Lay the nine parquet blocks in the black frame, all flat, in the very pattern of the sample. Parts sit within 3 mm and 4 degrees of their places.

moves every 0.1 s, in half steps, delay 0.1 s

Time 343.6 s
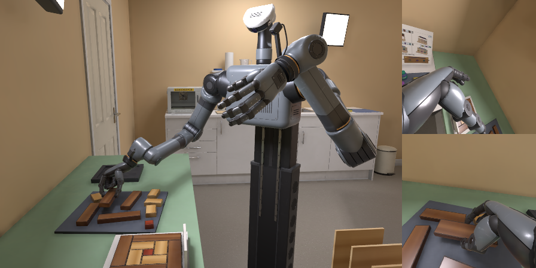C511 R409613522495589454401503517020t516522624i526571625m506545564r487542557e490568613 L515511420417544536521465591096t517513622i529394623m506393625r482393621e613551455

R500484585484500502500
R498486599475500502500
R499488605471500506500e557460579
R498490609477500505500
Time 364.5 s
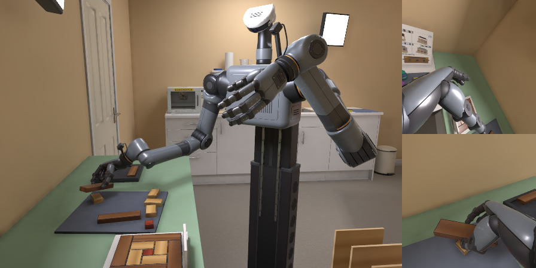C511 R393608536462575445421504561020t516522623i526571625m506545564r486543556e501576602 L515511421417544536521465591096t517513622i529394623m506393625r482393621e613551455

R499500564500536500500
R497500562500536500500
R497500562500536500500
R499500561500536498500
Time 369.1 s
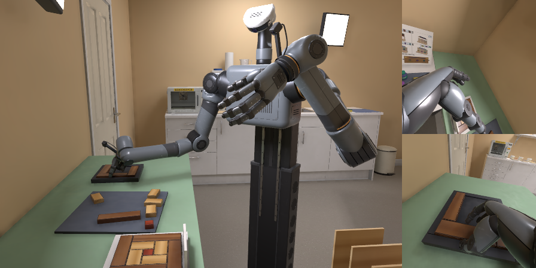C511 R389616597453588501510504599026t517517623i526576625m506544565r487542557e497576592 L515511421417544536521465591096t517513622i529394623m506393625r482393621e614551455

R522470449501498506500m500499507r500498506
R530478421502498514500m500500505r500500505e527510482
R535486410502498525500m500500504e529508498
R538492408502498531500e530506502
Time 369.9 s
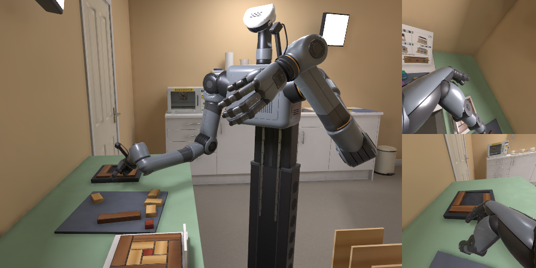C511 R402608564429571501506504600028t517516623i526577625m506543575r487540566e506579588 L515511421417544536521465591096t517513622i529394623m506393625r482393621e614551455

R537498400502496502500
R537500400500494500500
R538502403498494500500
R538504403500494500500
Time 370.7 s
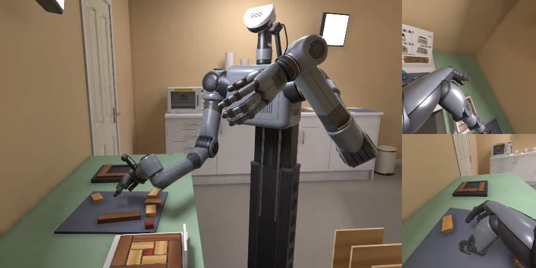C511 R417610520431573497499504600028t517516623i526577625m506543575r487540566e507577565 L515511421417544536521465591096t517513622i529394623m506393625r482393621e613551455

R534508408501494468500e465468438
R531510414500494472500e468466439
R527510423501496478500e474468446
R525510437500496486500e480474457
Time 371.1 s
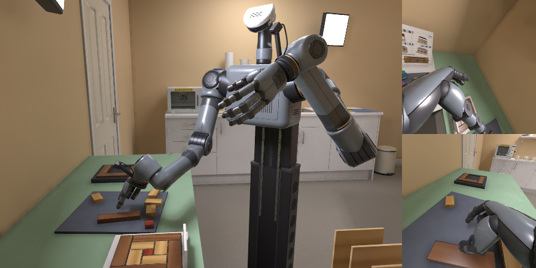C511 R424612501448585495496503600028t517516623i526577625m506543575r487540566e500571552 L515511421417544536521465591096t517513622i529394623m506393625r482393621e614551455

R519510454e488480470
R512508471e492486483
hold
hold
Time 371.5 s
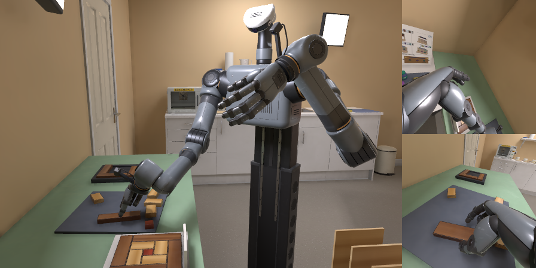C511 R428614492452587495495503600028t517516623i526577625m506543575r487540566e496566544 L515511421417544536521465591096t517513622i529394623m506393625r482393621e613551455

hold
hold
R490506503
R483510504502502502500
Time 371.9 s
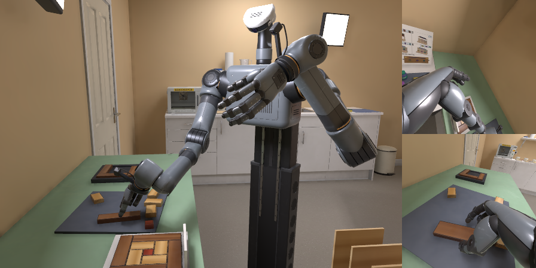C511 R427614492452587494495504600028t517516623i526577625m506543575r487540566e496566545 L515511421417544536521465591096t517513622i529394623m506393625r482393621e614551455

R488510502
R496512501
R500518500
R502522500
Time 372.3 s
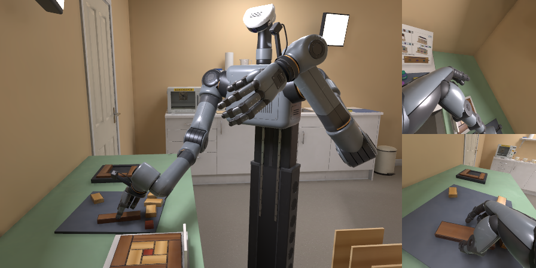C511 R425617493451587496496503600028t517516623i526577625m506543575r487540566e495565543 L515511421417544536521465591096t517513622i529394623m506393625r482393621e614551455

R502516500
R500508500
hold
hold
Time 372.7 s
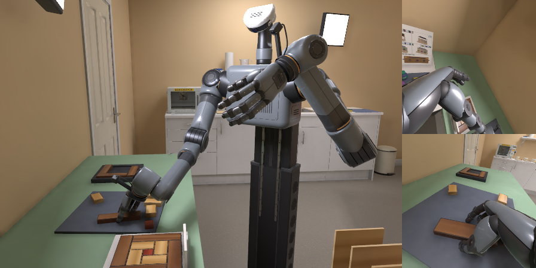C511 R425620492451587495496503600028t517516623i526577625m506543575r487540566e495564543 L515511421417544536521465591096t517513622i529394623m506393625r482393621e613551455

Rt500503500i500497500
Rt500508500i499492500
Rt500502500i500498500
Rt500506499i499494499m500500499r500500499
Rt501509499i499490498m500500497r500500497
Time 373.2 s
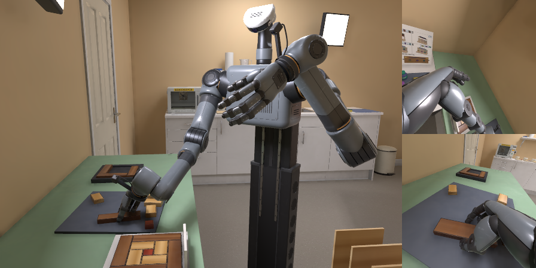C511 R425620493451587495496503600022t517520623i526573625m506544575r487540566e495564543 L515511421417544536521465591096t517513622i529394623m506393625r482393621e613551455

Rt501513498i499487497
R500498500m500500497r500500497
R500490500t501514497i499486496m500500497r500500497
R500480500i499486497m500500497
R500468500t503514497m500500497r500500497
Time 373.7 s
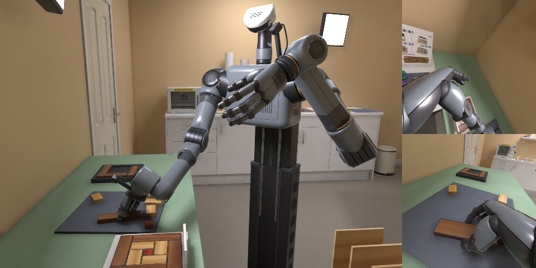C511 R425620492451587495496503600019t516522623i526571625m506544571r487540562e495564543 L515511421417544536521465591096t517513622i529394623m506393625r482393621e613551455

R500460502m500500497
R500472502m500500497r500501497
hold
Rm500500497r500501498
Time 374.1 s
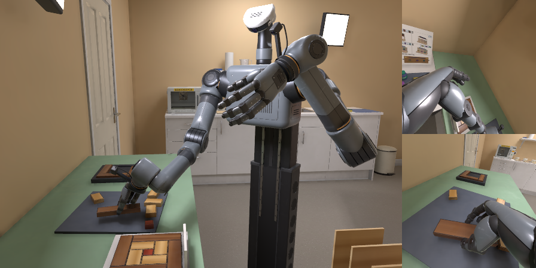C511 R425613493451587495496503600019t516522623i526571625m506544567r487541559e495565544 L515511421417544536521465591096t517513622i529394623m506393625r482393621e613551455

hold
hold
Rm500501499r500501499
R499496510
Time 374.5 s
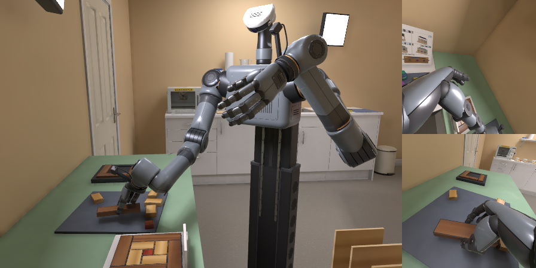C511 R425613493451587495496503600019t516522623i526571625m506544564r487542557e495565544 L515511421417544536521465591096t517513622i529394623m506393625r482393621e613551455

R494490529500500502500
R488486553499502504500
R483482574499504506500
R479482592499504510500
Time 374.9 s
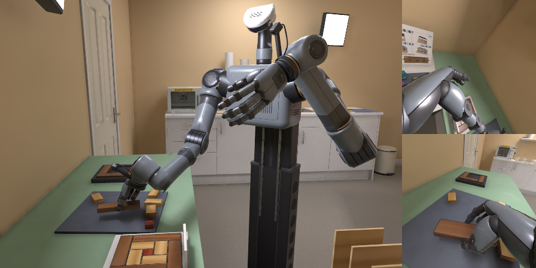C511 R424611498450586495496503600019t516522623i526571625m506545563r486543557e495568550 L515511420417544536521465591096t517513622i529394623m506393625r482393621e614551455

R479484602499504518500
R478488608501504522500e508530596
R478490606500506524500e509522594
R478492606501506520500e511514591
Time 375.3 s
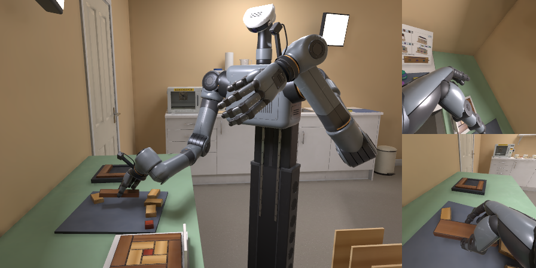C511 R420608520440580496498504600019t516522623i526571625m506545563r486543557e498576568 L515511421417544536521465591096t517513622i529394623m506393625r482393621e613551455

R478492608500506514500t504514497e516508583
R476494608501506510500e531508567
R476496608e534504559
R478498608502504500500e528500561
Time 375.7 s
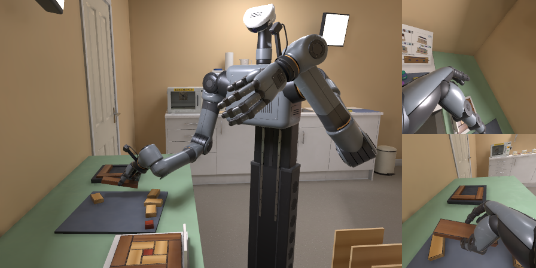C511 R415606543431573498501504600019t516522623i526571625m506545563r486543557e502578586 L515511421417544536521465591096t517513622i529394623m506393625r482393621e613551455

R478496608500506500500e532500547
R478498608500506500500e532498545
R478500606
R478500608502504502500
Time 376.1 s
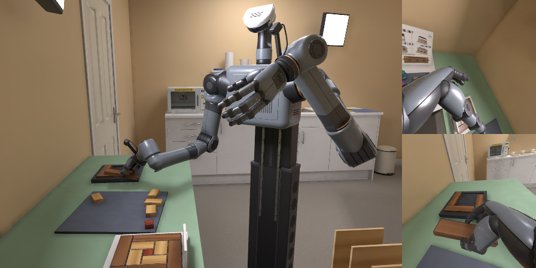C511 R410605566432573500504504600019t516522623i526572625m506545563r486543557e509578598 L515511421417544536521465591096t517513622i529394623m506393625r482393621e613551455

R478502610500506502500
R478504608500506498500e507486550
R479504604499504492500e501484547
R477504604500502486500e494482540
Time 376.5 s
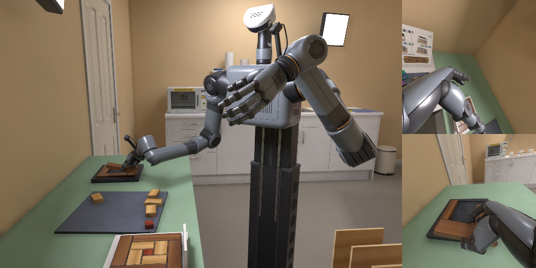C511 R406606590432573502507504600019t516522623i526572625m506545563r486543557e512575609 L515511421417544536521465591096t517513622i529394623m506393625r482393621e613551455

R476506608499502480500e487482534
R477508606497502477500e481482532
R477510604499502478500e478482529
R480512596500502484500e480482527
